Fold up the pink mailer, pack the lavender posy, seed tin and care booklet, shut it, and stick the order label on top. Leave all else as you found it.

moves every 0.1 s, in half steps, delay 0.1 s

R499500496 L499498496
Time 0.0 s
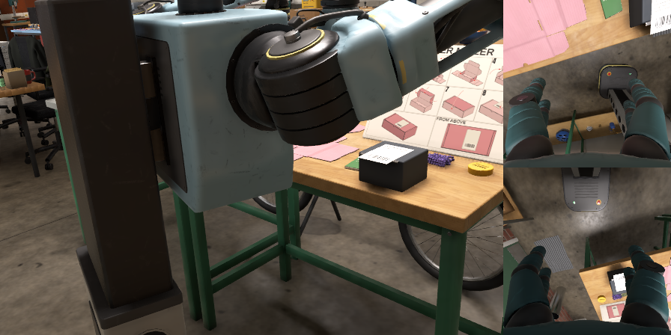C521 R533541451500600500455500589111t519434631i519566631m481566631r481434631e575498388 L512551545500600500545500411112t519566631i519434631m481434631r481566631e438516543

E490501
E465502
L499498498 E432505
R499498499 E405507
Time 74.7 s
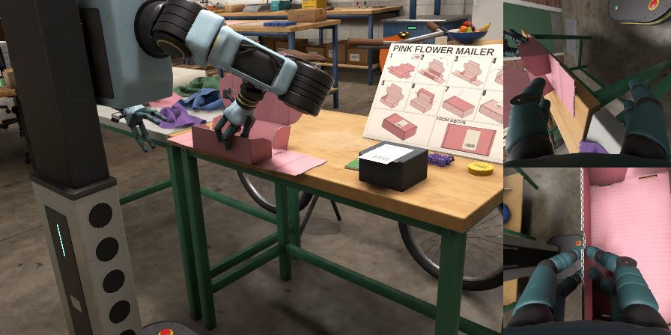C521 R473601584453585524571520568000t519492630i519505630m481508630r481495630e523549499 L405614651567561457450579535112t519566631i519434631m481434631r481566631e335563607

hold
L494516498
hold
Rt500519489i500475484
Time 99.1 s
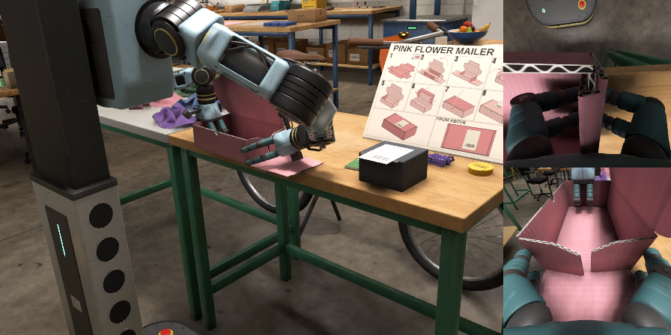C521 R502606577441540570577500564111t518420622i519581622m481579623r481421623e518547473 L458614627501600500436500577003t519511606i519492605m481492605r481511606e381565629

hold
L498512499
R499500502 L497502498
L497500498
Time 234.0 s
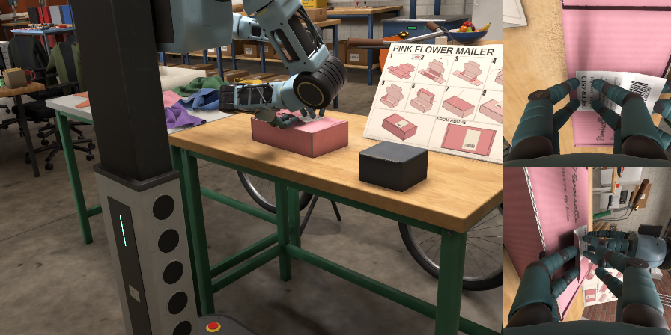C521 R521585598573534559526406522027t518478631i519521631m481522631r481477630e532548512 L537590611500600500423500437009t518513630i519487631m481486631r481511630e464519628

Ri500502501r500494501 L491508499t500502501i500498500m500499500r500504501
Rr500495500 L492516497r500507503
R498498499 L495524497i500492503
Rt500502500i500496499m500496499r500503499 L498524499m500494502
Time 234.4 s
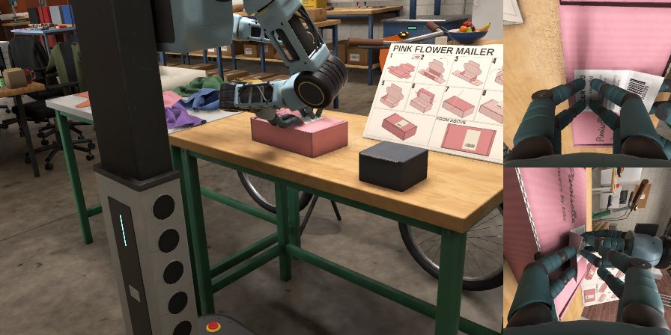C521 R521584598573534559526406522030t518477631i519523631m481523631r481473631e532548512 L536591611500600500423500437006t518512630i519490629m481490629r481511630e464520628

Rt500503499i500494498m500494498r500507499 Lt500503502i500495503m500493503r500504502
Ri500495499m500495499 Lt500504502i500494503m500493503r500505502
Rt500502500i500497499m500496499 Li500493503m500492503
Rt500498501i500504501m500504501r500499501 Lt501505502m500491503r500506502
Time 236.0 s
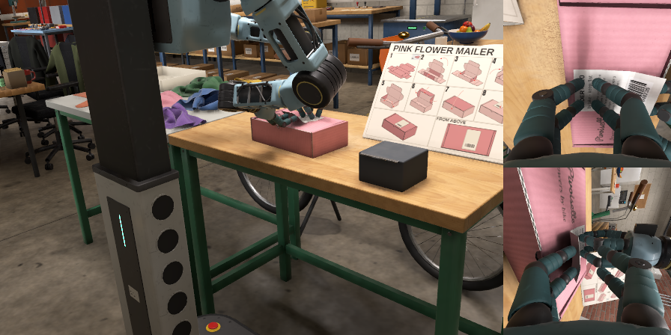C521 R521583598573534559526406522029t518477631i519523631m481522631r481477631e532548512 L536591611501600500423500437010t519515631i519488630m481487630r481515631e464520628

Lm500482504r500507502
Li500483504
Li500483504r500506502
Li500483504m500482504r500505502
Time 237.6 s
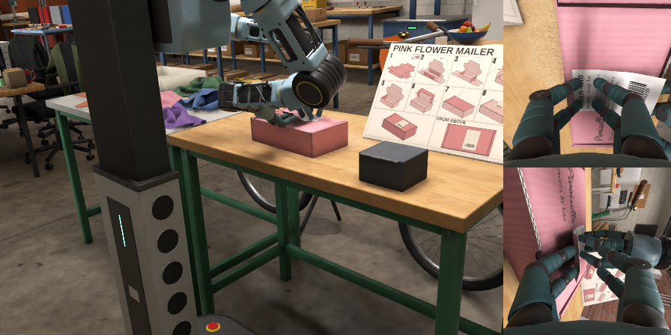C521 R521583598573534559526406522029t518477631i519523631m481522631r481477631e532548512 L536591611501600501423501437015t519516631i519485631m481486631r481515632e464520628

hold
Rr500500501
Lt499501501
Li500484504m500481504r500503501
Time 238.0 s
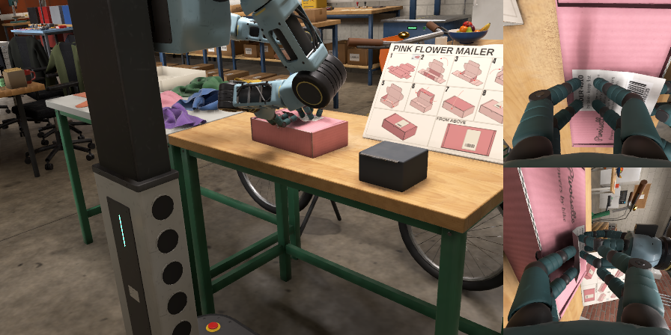C521 R521583598573534559526406521029t518477631i519523631m481522631r481477632e532548512 L536590611501600501423501437016t519516632i519484631m481486631r481516632e464520628

hold
Lt500501500i500485504
Lt500501500
Rr500500499 Li500486504
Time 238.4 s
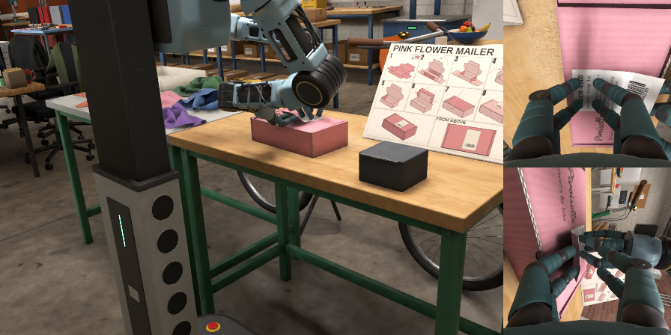C521 R521583598573534559526406522029t518477631i519523631m481522631r481477632e532548512 L536590611501600501423501437015t518516632i519484631m481485631r481515632e464520628

Lr500502500
Lt500499500
Li500487504
hold
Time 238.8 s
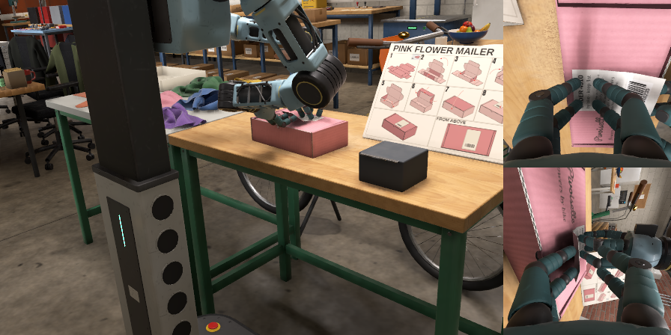C521 R521583598573534559526406522029t518477631i519523631m481522631r481477631e532548512 L536590611501600501423501437015t518515632i519484631m481485631r481516631e464520628

hold
R501502498r500501500 Lr500501500
R498502496 Li500488504
R495504494
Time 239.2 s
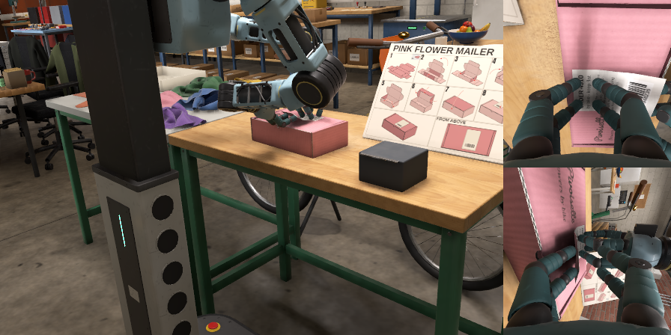C521 R520583598573534559526406521029t518477631i519523631m481522631r481476631e532548512 L536590611501600501423502436014t518515632i519484631m481486631r481516631e464520628

R491504491 Lr500500501
R490502490 Li500488504
R488500489 Lt500500499r500499500
R486498488r500505498 Li500488504r500499500
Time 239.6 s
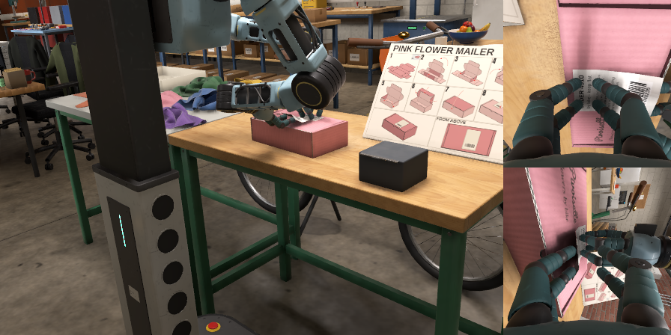C521 R519584597573533560526406521029t518477631i519523631m481522631r481474632e531548511 L536591611501600500423501436013t518515631i519485631m481486631r481516631e464520628

R486498485
R484498484r500506497
R486500485r500503498 Lr500498500
R491502491r500499500 L500528503498502503500
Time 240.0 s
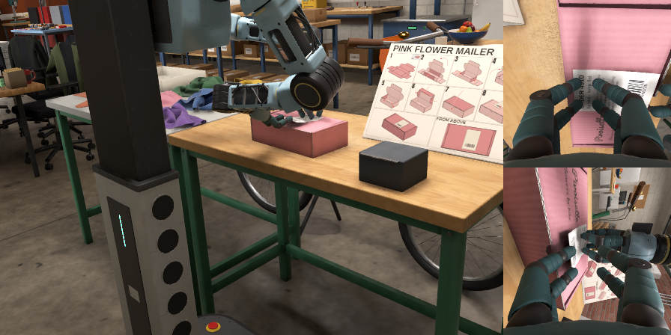C521 R516583594573533560526406521029t518477631i519523631m481522631r481479630e530549510 L536590611501600501423502436014t518515631i519484631m481485631r481515631e464520628

R492502494 Li500489504
R493500495
hold
Li500490504
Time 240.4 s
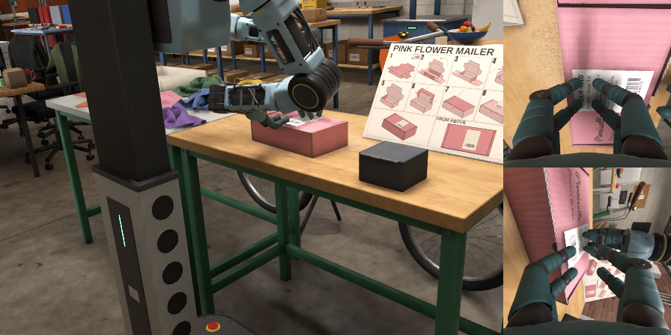C521 R514583593573534559526406522029t518477631i519523631m481522631r481477631e529549510 L536590611502600501423502437014t518515631i519484631m481485631r481515631e464520628

Lr500500499
hold
hold
Li500490504m500483504
Li500491504
R506504502 Lr500500501
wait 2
R505504503
hold
R505502503
hold
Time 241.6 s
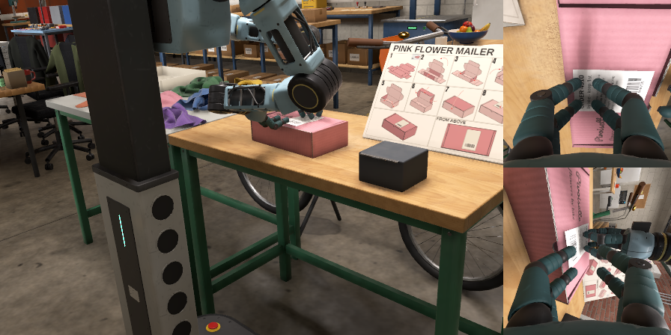C521 R515583593573534559526406522029t518477631i519523631m481522631r481477631e529550510 L536590611502600500423502437013t518515631i519485631m481485631r481515631e463520628

R501500496t500495500i500505500m500506500r500495500 L500522503i500490503r500501499
R491498479e502500494 L499508504
R478496458i500505500m500505500e500502483 L492494501t500502501i500488503m500481504r500503500
R475494441e499502470 L480482491m500481504
R478492431e496504451 L463478476t500504500i500488501m500482502r500504500
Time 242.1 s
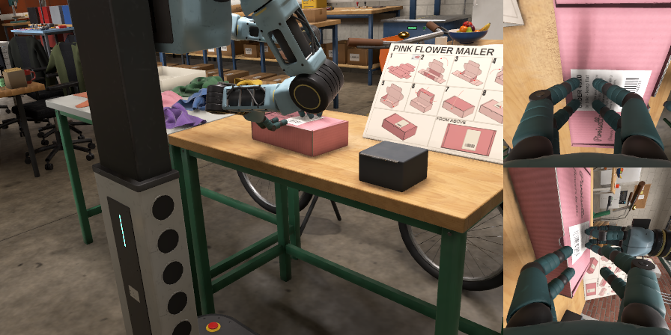C521 R513583588573534559526406522039t518472631i519528631m481528631r481473631e530550507 L535590611500600500422500437023t518516631i519477634m481473634r481516631e463520630

R486488426e494502435 L442480457t500503500i500498499m500498499
R493486422e495498423 L432488447i500505498m500510497r500502500
R501486422e497492417 L438504452i500508498m500514497
R505488430e498490423 L456516465i500506498
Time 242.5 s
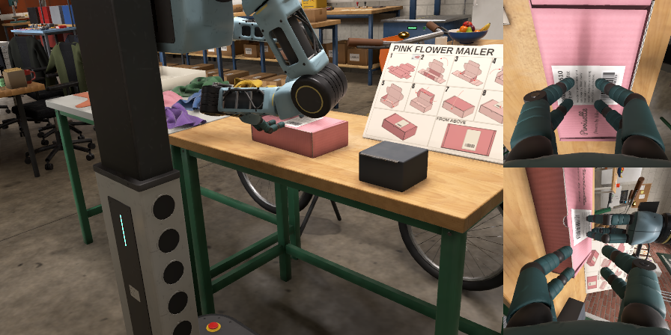C521 R511581576573534559526406522039t518472631i519528631m481528631r481472631e529550496 L527587604501600500422500437025t518519631i519477633m481475633r481519631e457521634

R506492453e497492444 L475524480
L487526491i500502499m500503499
L493528495
L496526499
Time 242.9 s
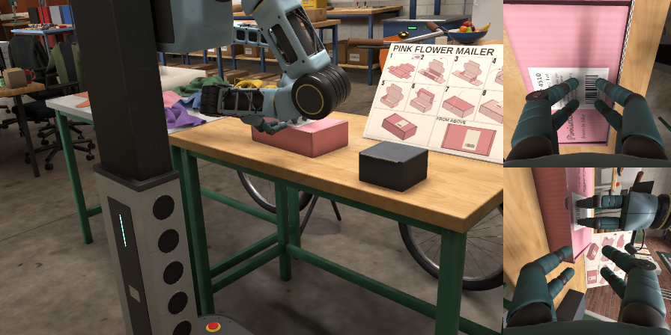C521 R512580570573534559526406522039t518472631i519528631m481528631r481472631e529549489 L524591602500600500422500437021t518519631i519481631m481481631r481519631e456523634

hold
R498502499
Li500499501m500499501
L496520499
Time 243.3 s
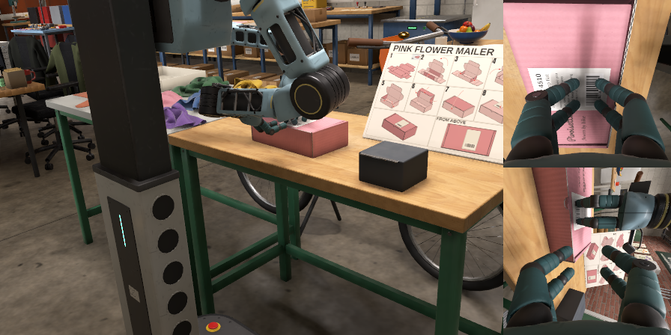C521 R512580570573534559526406522039t518472631i519528631m481528631r481472631e529549489 L524591602501600500422501437021t518519631i519482630m481482630r481519631e456523634

hold
Li500498502m500499502
hold
Lm500498502
Lm500498502
hold
Li500497502
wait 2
Lm500497503
hold
Li500496503
hold
Lm500496503
Li500495502
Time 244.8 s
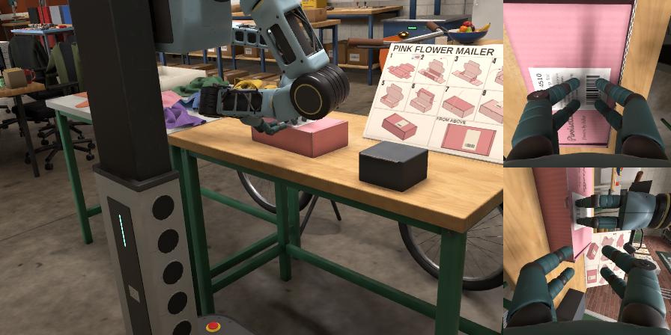C521 R512580570573534559526406522039t518472631i519528631m481528631r481472631e529549489 L524591602502600501422502437021t518519631i519482631m481482631r481519631e456523634

hold
R502500501 Lm500496502
Lm500495502
Li500495502
Li500494501
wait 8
Lm500495502
Li500494502
hold
hold
hold
hold
hold
R498500499 Lm500495503
Li500494503
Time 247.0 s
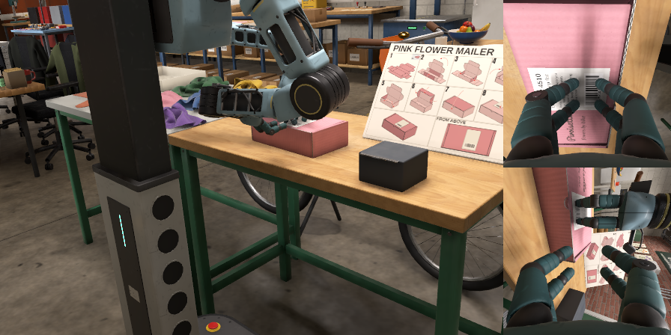C521 R512580570573534559526406522039t518472631i519528631m481528631r481472631e529549489 L524591601501600501422502437022t518519631i519481631m481481631r481519631e456523634

hold
R499500502
hold
hold
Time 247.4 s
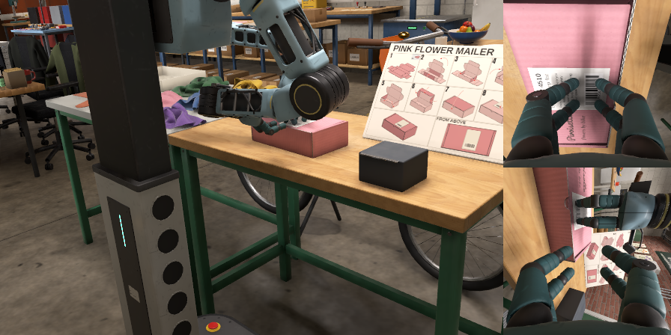C521 R511579570573534559526406522039t518472631i519528631m481528631r481472631e529549489 L524591601502600501422502437022t518519631i519481631m481481631r481519631e456523634

hold
L497500500i500494502
L496478502t500504500i500490502m500491502r500504500
L490458508i500489501m500490502
L482442515i500494500m500494500
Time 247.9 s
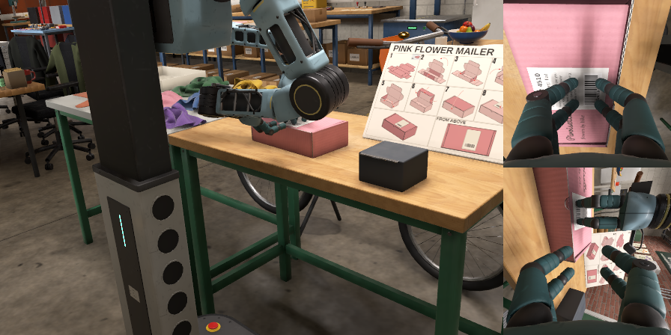C521 R512580570573534559526406522039t518472631i519528631m481528631r481472631e529549489 L523590602500600500422501437029t518521631i519476633m481476633r481521631e455523635

L480450511i500502499m500501499e488476524
L484470506i500505498m500504498
hold
hold
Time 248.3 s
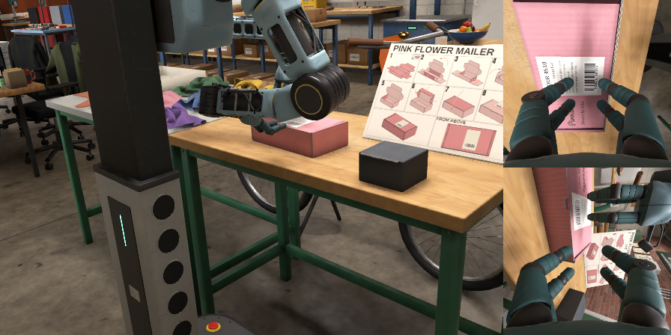C521 R511579570573534559526406522039t518472631i519528631m481528631r481472631e529549489 L521583603500600500422500437032t518523631i519475632m481475632r481523631e453520638

hold
hold
hold
L498510489t500496500i500504500m500505500r500496500
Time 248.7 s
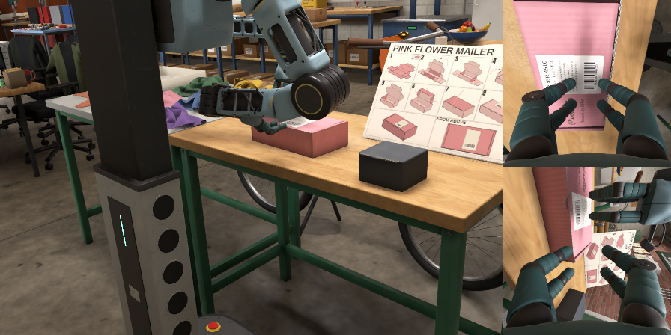C521 R512580570573534559526406522039t518472631i519528631m481528631r481472631e529549489 L521583603500600500422500437030t518523631i519477631m481476631r481523631e453520638

L498522482t500496499i500505499m500506499r500495499
L499534477502498497500t500495500i500504500m500505500r500496500
L501540481503498495500t500495500i500504500m500505500r500495500
L499540487503500495500i500504500m500505500
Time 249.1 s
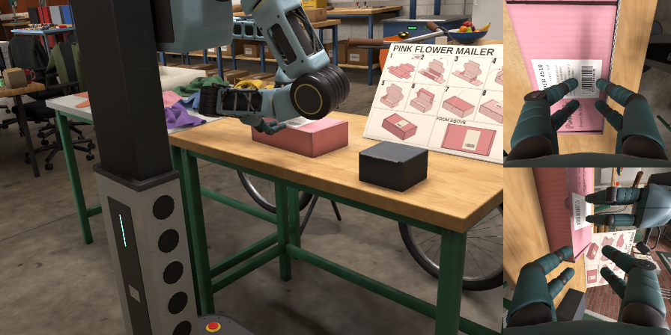C521 R512580570573534559526406522039t518472631i519528631m481528631r481472631e529549489 L521586601500600500423500437022t518518631i519481631m481481631r481519631e454522636

L497536493t500497500i500504500r500496500
L497530498t500498499i500503499m500504499r500497499
L498524499501500498500t500494498i500507498m500508497r500492497
L498518499t500499500i500501500m500502500r500498500
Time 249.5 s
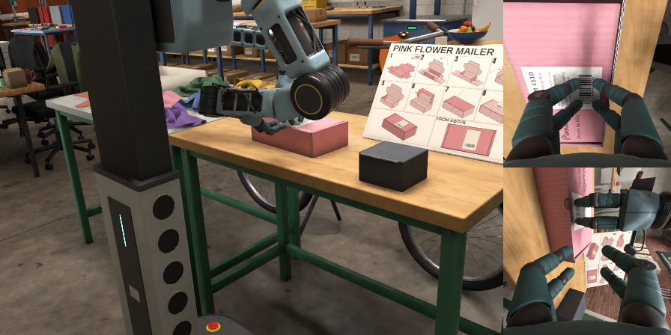C521 R512580570573534559526406522039t518472631i519528631m481528631r481472631e529549489 L521591600502600502422503437014t518515631i519485630m481486630r481515630e454523635

Lt500497500i500505499m500506499r500495499
Lt500496499i500506498m500506498r500494498
Lt500495498i500508497m500508497r500493497
Lt500497499i500505498m500505498r500495498
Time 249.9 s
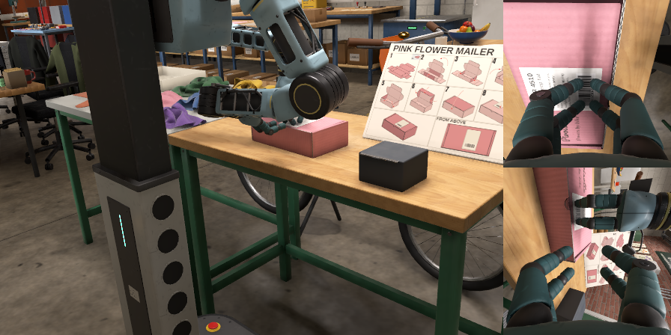C521 R511580570573534559526406522039t518472631i519528631m481528631r481472631e529549489 L521592599503600502422503437004t518510629i519490629m481492628r481509629e454524635

Lt500500501i500501500m500500501r500499500
Li500498501m500498501r500501501
Lt500502502i500497502r500502502
Lt500503502i500496502m500496502r500503502
Li500496502m500495502r500504502
Lt500504502i500495502
Lm500495502r500505502
Li500495502m500495502
Li500495502m500494502
Lt500504502r500505502
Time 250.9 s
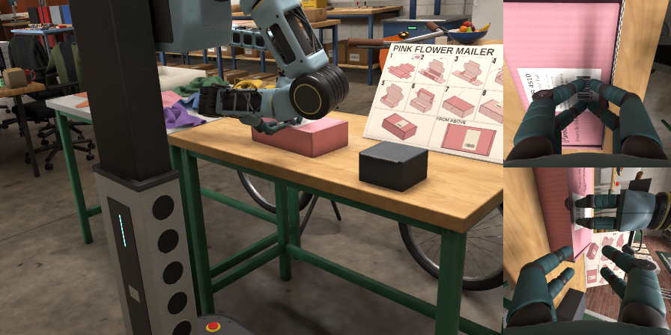C521 R511580570573534559526406522039t518472631i519528631m481528631r481472631e529549489 L521592600503600501422503437003t518510629i519491629m481491628r481509628e454524635

Li500494502
hold
Li500495502
Li500496502m500496502
Lr500504502
Lt500503502
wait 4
Lt500504502i500495502r500505502
Lm500495502
hold
hold
L499490502
L498466506
L493434527495500497500t500508502i500491502m500491502r500509502
L484408550487500491500t500514501i500486501m500485501r500515501
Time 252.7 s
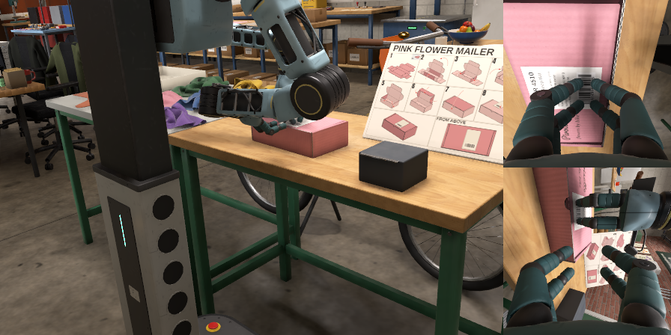C521 R512580570573534559526406522039t518472631i519528631m481528631r481472631e529549489 L522588601503600501422503437012t518514631i519485631m481486630r481514630e453523636

L464406575481500489500t500518500i500482501m500481501r500519501e423460571
L447418590479500488500t500515500i500485500
L428436599478500487500
L419448602478500487500
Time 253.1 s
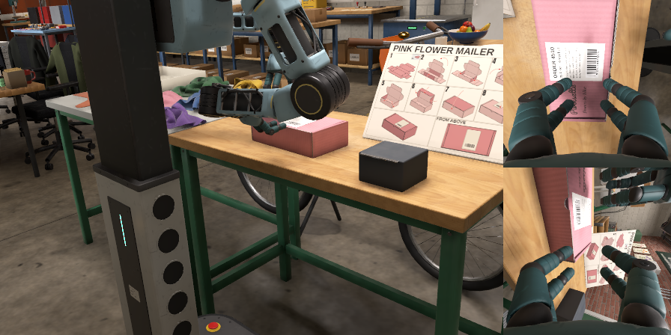C521 R511580570573534559526406522039t518472631i519528631m481528631r481472631e529549489 L515574613510599490423501437047t518532631i519469631m481469631r481531631e439517647

L413456603478500487500m500498500
L415460597481500489500
L436472570486500492500
hold
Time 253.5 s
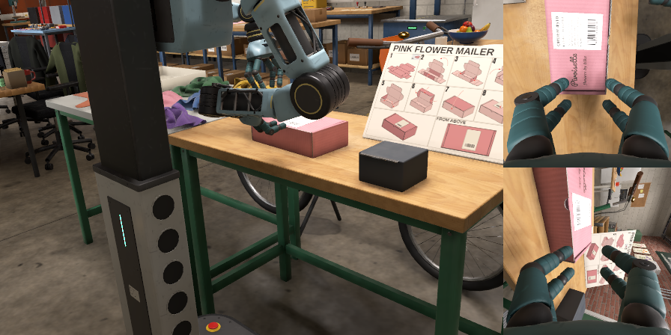C521 R511580570573534559526406522039t518472631i519528631m481528631r481472631e529549489 L502568628517596480423500436050t518533631i519467631m481468631r481532631e418513653

L485494514
hold
hold
hold
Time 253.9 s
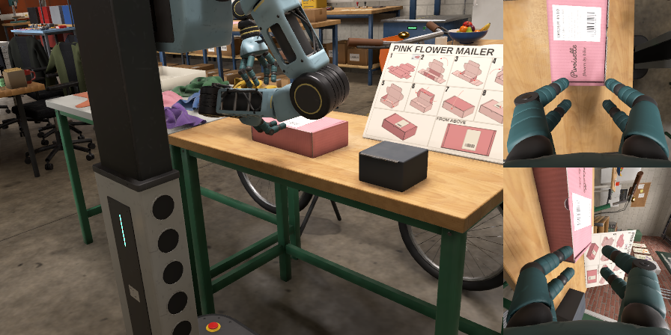C521 R512580570573534559526406522039t518472631i519528631m481528631r481472631e529549489 L501567630517596478423499437050t518533631i519467631m481468631r481532631e416512654

hold
hold
hold
hold
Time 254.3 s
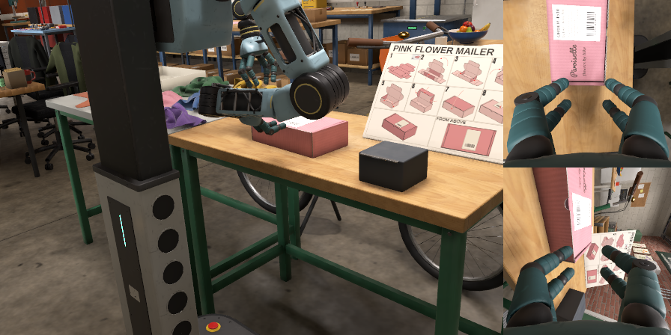C521 R511580570573534559526406522039t518472631i519528631m481528631r481472631e529549489 L501567630517596478423499437050t518533631i519467631m481468631r481532631e416512654

hold
hold
hold
hold
